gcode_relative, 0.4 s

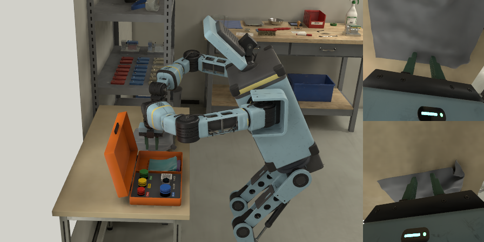R 532 -116 15, -1 14 -99, -100 4 2, 34. L 546 85 15, -2 -13 -99, -100 4 1, 34. Base. Camera 379 2057 1052, 1 -91 -41, -100 -3 3

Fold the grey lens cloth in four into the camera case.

T1 G91 G1 X-2.6 Y0.2 Z-0.4 A0.0 B-0.2 C-0.5 S28.2
T2 G91 G1 X-2.7 Y0.0 Z-0.3 A0.0 B-0.2 C0.0 S28.8
